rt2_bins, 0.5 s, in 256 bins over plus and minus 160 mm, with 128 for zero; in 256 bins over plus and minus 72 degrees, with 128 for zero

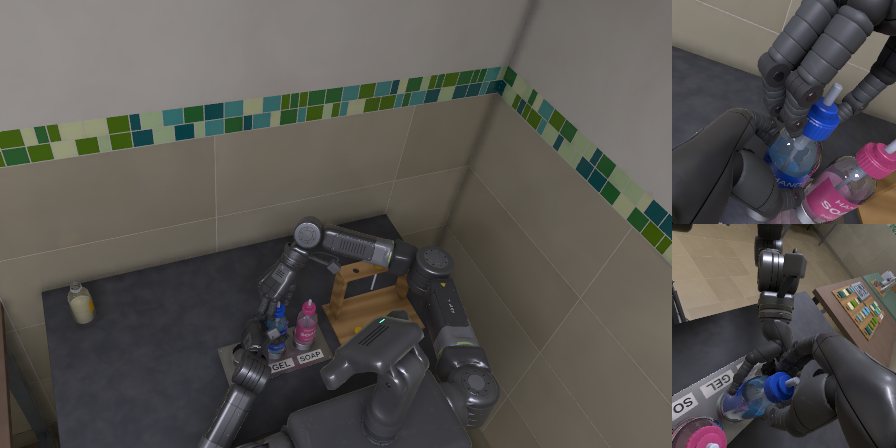R 452 5 186, -1 0 -100, -45 89 1, 41, tips 15 19 124, 24 74 125, 6 75 126, -10 40 66, -21 39 60. L 451 3 101, 29 -78 -56, -93 -36 2, 47, tips 14 -14 124, 24 -75 125, 6 -77 125, -10 -43 56, -22 -41 51. Base. Camera -320 355 1382, 60 -36 -71, -39 -91 13

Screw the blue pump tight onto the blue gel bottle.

0 127 129 129 128 128 160 222 130 149 121 127 118 125 128 118 124 128 129 126 128 128 126 128 129 128 128 128 128 169 128 128 128 128 128 128 128 128 128 128 128 128 128 128 128 128 128 128
